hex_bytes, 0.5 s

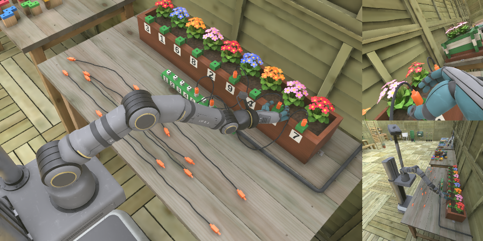R 337 862 724, 54 27 80, 84 -4 -55, 39, tips 12 13 105, 18 65 105, 3 65 105. Base. Camera 1035, 0 79 61, 100 0 0

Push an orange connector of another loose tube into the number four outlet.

7ED74E36F8E374873683E800800800800800800800800800800800800
